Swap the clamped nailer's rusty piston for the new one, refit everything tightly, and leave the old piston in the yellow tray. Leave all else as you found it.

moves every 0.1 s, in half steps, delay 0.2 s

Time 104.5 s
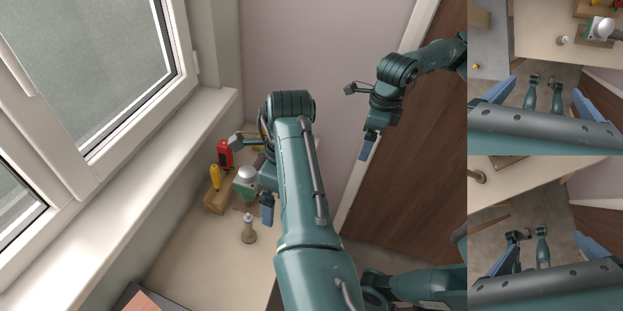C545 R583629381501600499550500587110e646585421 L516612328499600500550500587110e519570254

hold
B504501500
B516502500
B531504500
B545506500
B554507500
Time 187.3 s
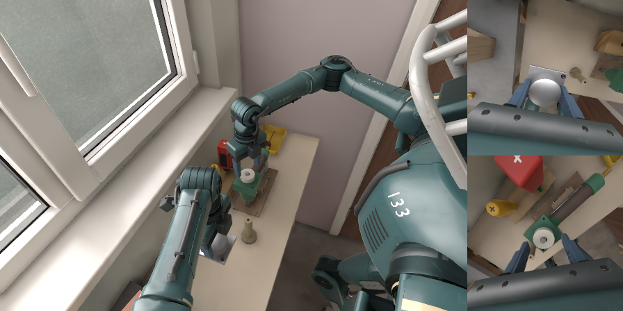C545 R503653389500600500581500558063e569597428 L481645328500600499541501591055e475585257

R551482585 L532502600e509496603
R552484587 L530502600e515502602
R552482587 L530502600e522504597
R549482585 L529504599e528508597
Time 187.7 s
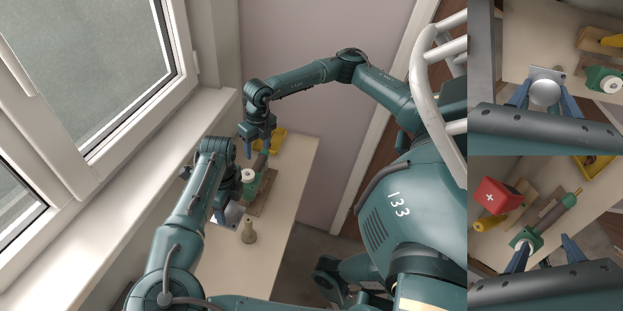C545 R511650403499600500581501558063e581596433 L487646347500600499541501591055e476584273

R546484578 L529504599e536508594
R539486566 L529502599e543510595
R529490547 L527502589e545508581
R517492530 L522502578503500501500
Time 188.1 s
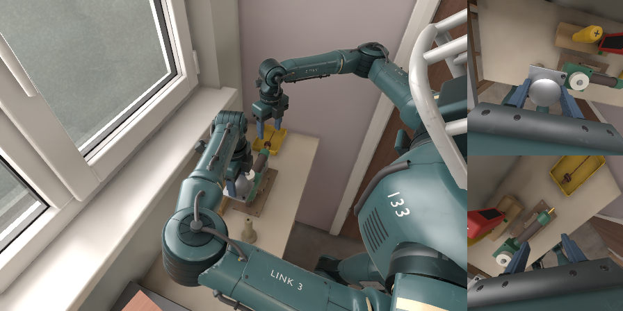C545 R523646422499600500581501559063e598595437 L495647371500600499541501591055e485586300

R508498514 L515514555
R502498504 L508526534
L502530514
L500526504
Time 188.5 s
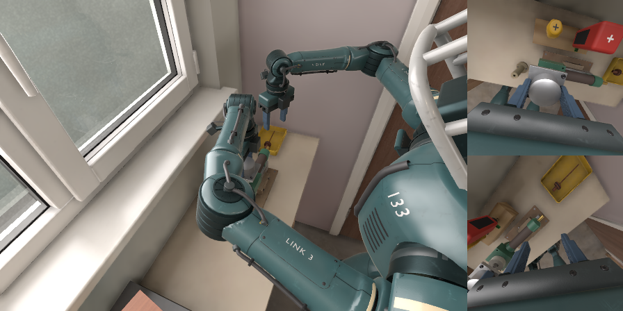C545 R527645428499600500581501559063e601595438 L499648385500600500541500591055e492588310

L500516500
hold
hold
hold
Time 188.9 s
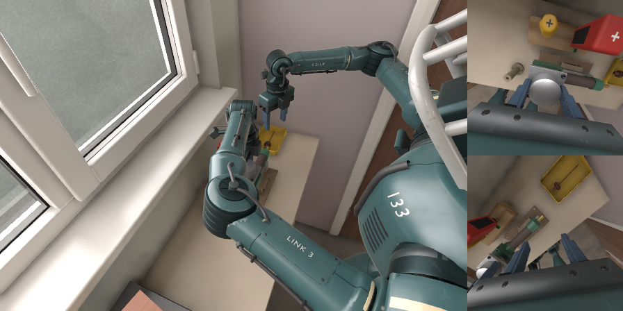C545 R527644428500600500581500558063e601595438 L499654387500600500541500591055e493592312

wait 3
L500500500
L502504499
L502508499
L502512499
L500512500
L500514500
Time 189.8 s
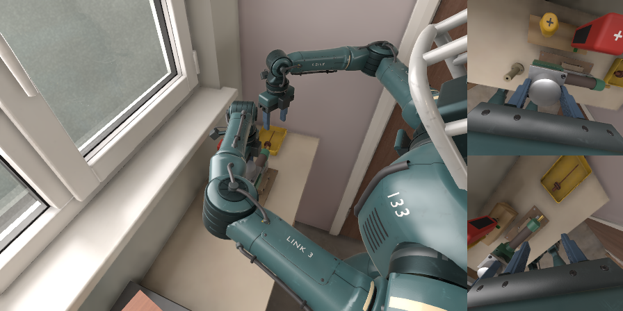C545 R526644428499600500581500558063e601595438 L500654386499600500541500591055e493592312

L501510502
L500508500
L500506500
L500504500
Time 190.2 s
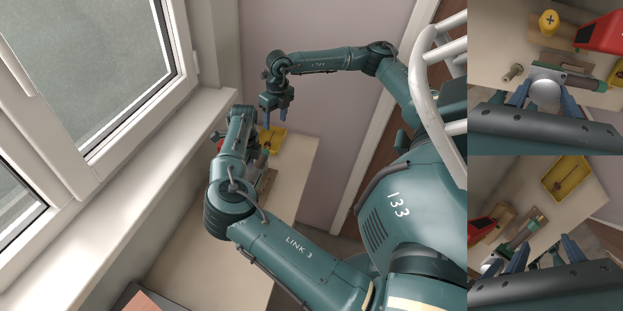C545 R526645428500600500581500558063e601595438 L500657386500600500541500591055e493594312

hold
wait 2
L502502499
hold
hold
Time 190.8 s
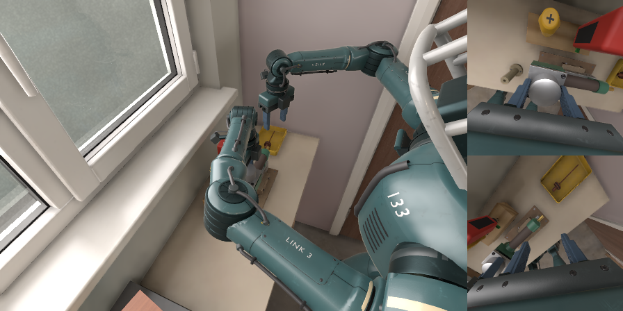C545 R526644428499600500581500558063e601595438 L500658386500600500541500591055e493594312

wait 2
L497500499500498500500
L497504499
L500508500
L500508500
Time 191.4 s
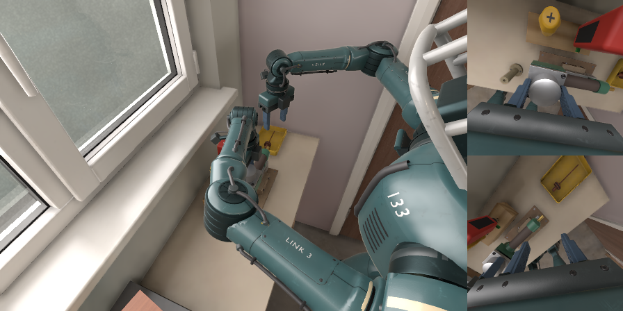C545 R526644428499600500581500558063e601595438 L499659386499600500540500592055e492595312

L500506500
L500504500
hold
hold
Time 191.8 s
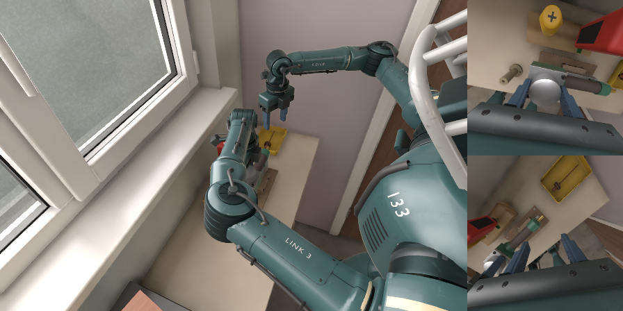C545 R526644428499600500581500558063e601595438 L500660386500600500540500592055e492595312

L500502500500500500519
hold
hold
hold
hold
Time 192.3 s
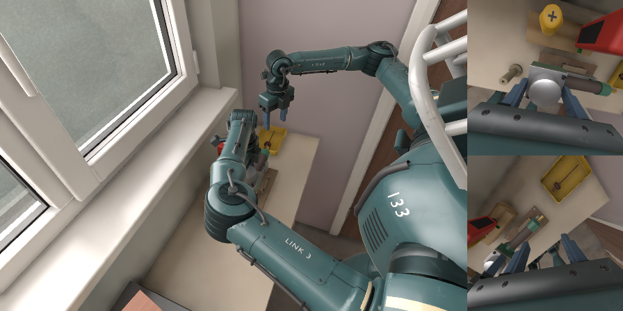C545 R526645428499600500581500558063e601595438 L500660386500600500540500592074e492595312

hold
L500494500
L500486500
R495500498500498500503 L500472500
R484498494500494500500 L499456498e499470494
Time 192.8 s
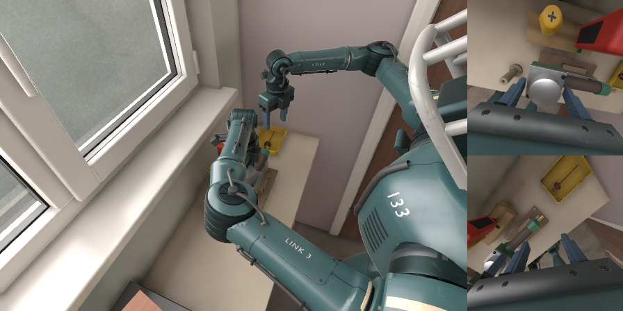C545 R526645428499600500581500558063e601595438 L500660386500600500540500592074e492595312

R464496487502486504500 L498454490
R443494479504478505500 L493468475
R422494470505472507500 L486480452
R408492463506466508500 L480488428
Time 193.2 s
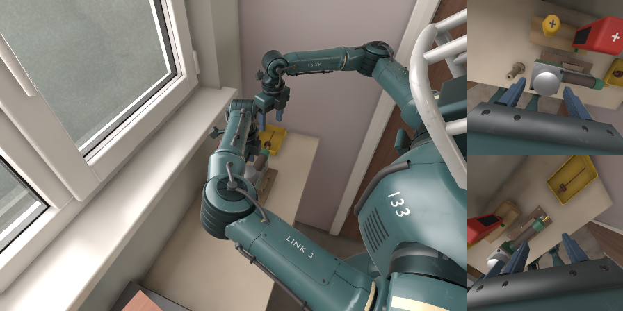C545 R521644426498600501577501564066e598595437 L499651385499600500540500592074e492590311

R401492462507464510500 L478492414
R398490461508462509500 L477492405e458484411
R404490463508464509500 L474492403e464480406
R414492467507468510500 L473492401
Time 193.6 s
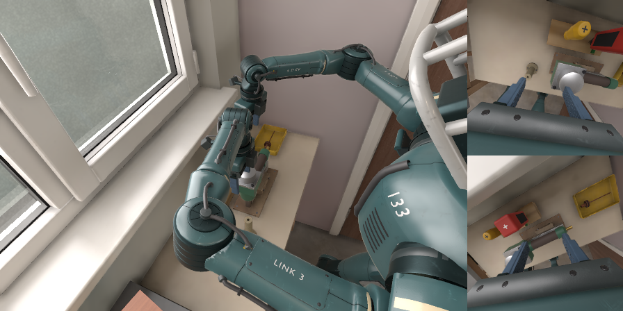C545 R501642419492600504558502581066e582594433 L495649369499600501540500592074e483587298

R434494474503476507500 L476492402
R455496482502484506500 L476492404
R475496491502492504500 L477490410
R492498497 L480492424
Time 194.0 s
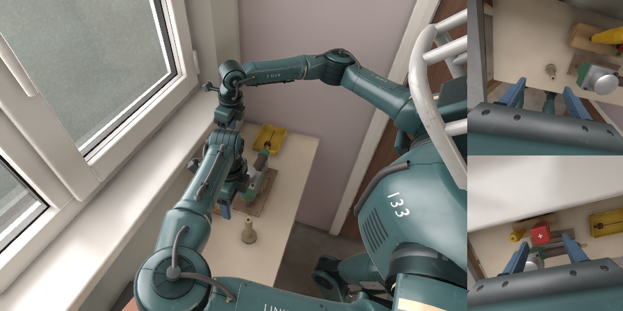C545 R484641412485599505538501592066e566593425 L489647346499600501540500592074e475585272

L486494441
L490498461
L493498479
L499500492
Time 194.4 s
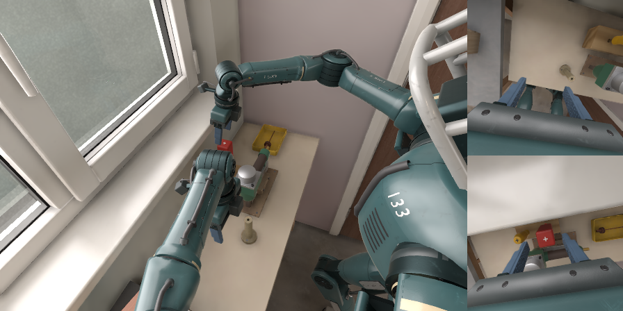C545 R483640412484599506538501593066e565593424 L485645333499600501540500592074e475585258

Le501492497
hold
hold
hold
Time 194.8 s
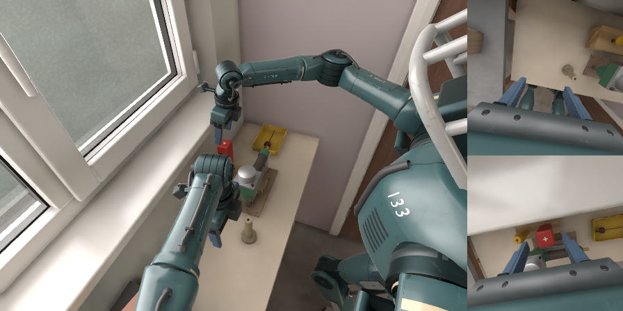C545 R483640412484599505538501593066e565593424 L485645331500600500540500592074e475584257

R500508500
R502520499502498499500
R502538499
R502552499
R502562499
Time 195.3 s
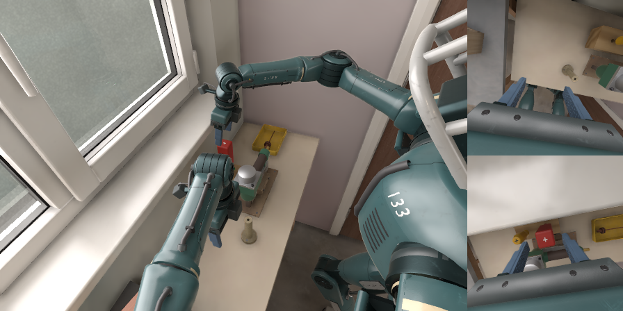C545 R483642412484599506537500593066e565594425 L485645332500600500540500592074e475584257

R502564499
R500554500
R500542500
R500528500
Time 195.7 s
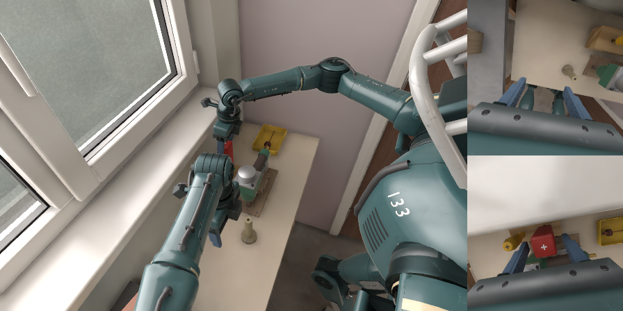C545 R483655411484599506537500593066e565600425 L485645332500600500540500592074e475584257

R500520500
R500510500
R500504500
hold
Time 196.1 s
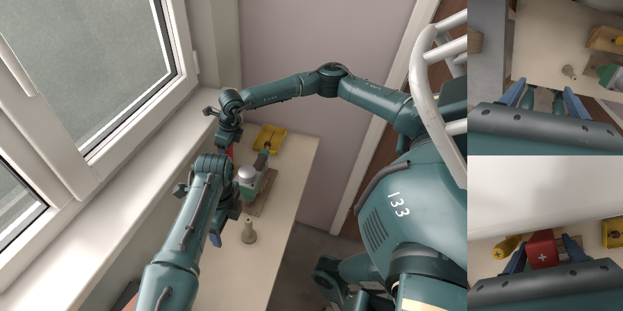C545 R483662411484599506537500593066e565603425 L485645332500600500540500592074e475584257

R500500500501502502460
R500500500501500502460
R500500500500500500460
R500500500499500498460
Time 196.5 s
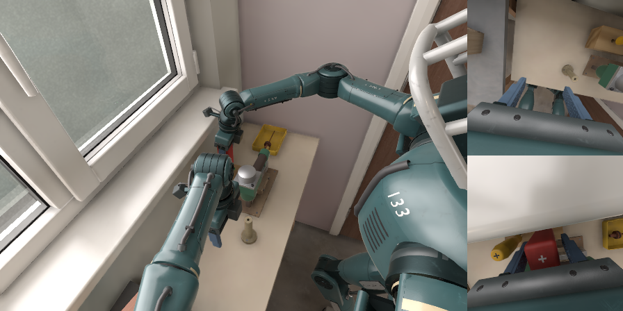C545 R483662411484598506537500593058e565603425 L485645332500600500540500592074e475584257

R500500500500500500460
R500500500500500500490
R500500500500500500490
R500500500500500500490
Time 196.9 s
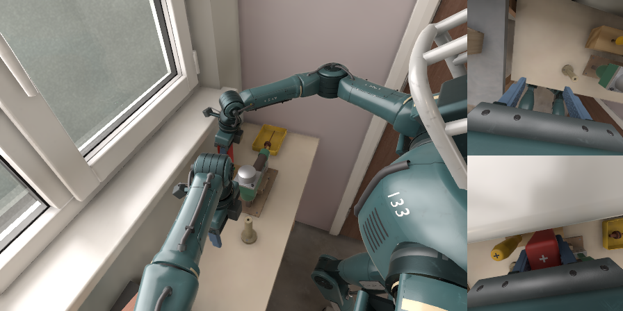C545 R483662411484598506537500593042e565603425 L485645332500600500540500592074e475584257

hold
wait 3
R500490500
R500476500
R500452500
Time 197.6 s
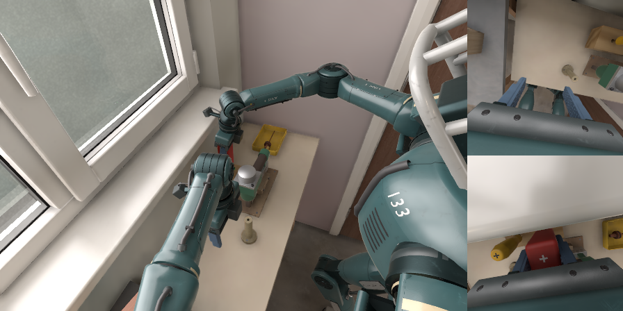C545 R483662411484598506537500593042e565603425 L485645332500600500540500592074e475584257

R500436500
R500420500
R501418497
R502434488498500496500
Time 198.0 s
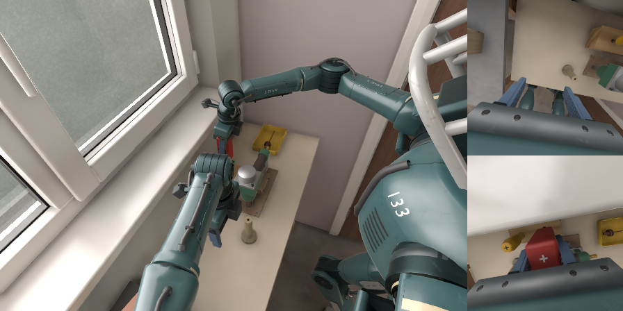C545 R483650412484599506537500593042e566598425 L485645332500600500540500592074e475584257

R503460477496500491500
R505484461493500483500
R506498452491500480500
R506514458493500483500
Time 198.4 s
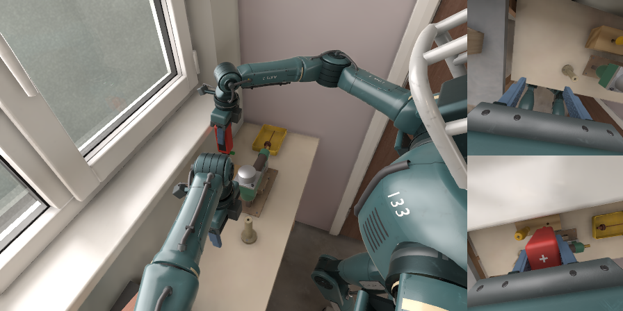C545 R484640407491600503537501593042e562593422 L485645332500600500540500592074e475584257

R506530473495500489500e484506487
R503546488
R502550495
R507540497
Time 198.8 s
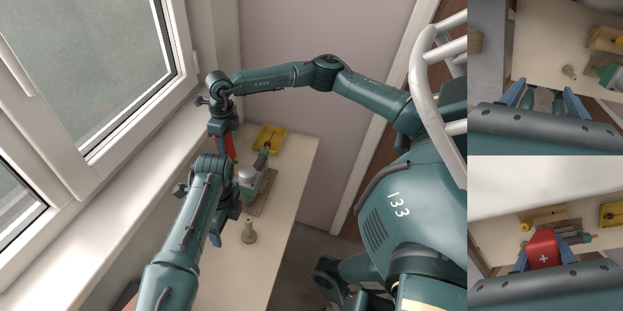C545 R485646401500600499537501593042e558595419 L485646332500600500540500592074e475584257

R513524495
R517510493
R517502493
R516500496
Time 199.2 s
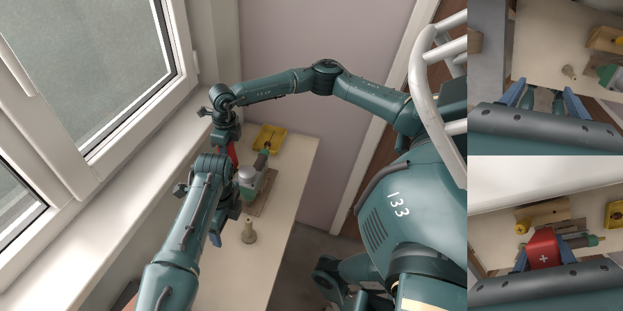C545 R487653400499600500537501593042e560598421 L485645332500600500540500592074e475584257

hold
R502496499501500497500
hold
hold
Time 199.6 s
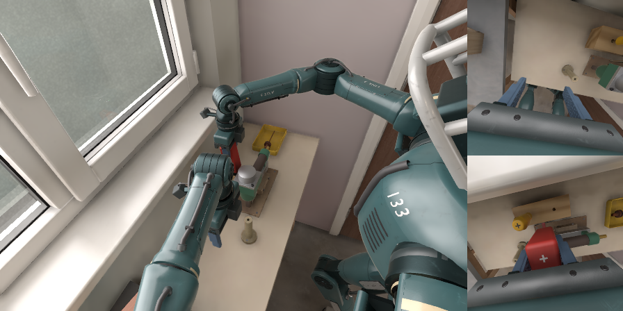C545 R489653399499600500537501593042e561598422 L485646332500600500540500592074e475584257

hold
R494490502
R489480505
R491464504501500502500
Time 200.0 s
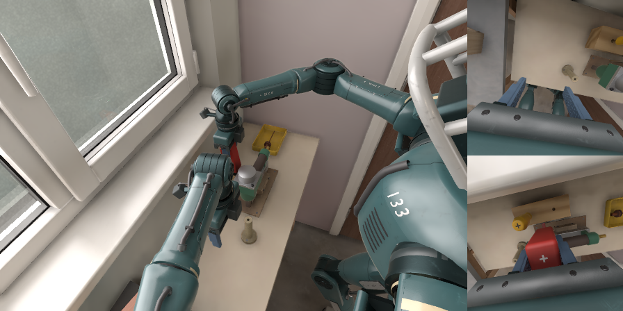C545 R488653399500600500537500593042e561598422 L485646332500600500540500592074e475584257

R496450502501500506500
R504428498502500510500
R507408497505500513500
R511398495505500513500
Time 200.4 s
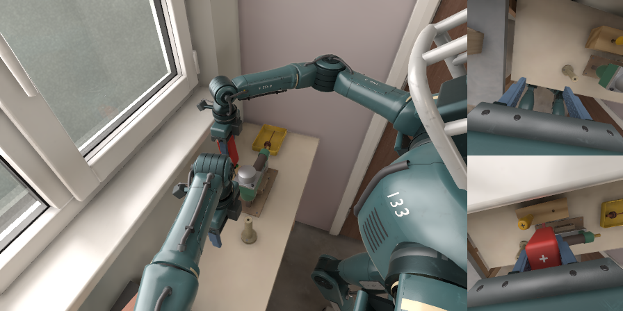C545 R487642400497600501537501593042e561593421 L485646332500600500540500592074e475584257

R511396495505500513500
R511406495505500511500
R513420495504500509500
R525444492502500506500
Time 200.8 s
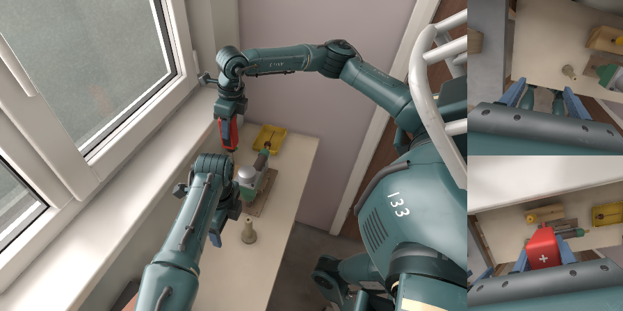C545 R489624399488599505537500593042e564586423 L485645332500600500540500592074e475584257

R536466487502500504500
R536482487
R527492491
R513496495
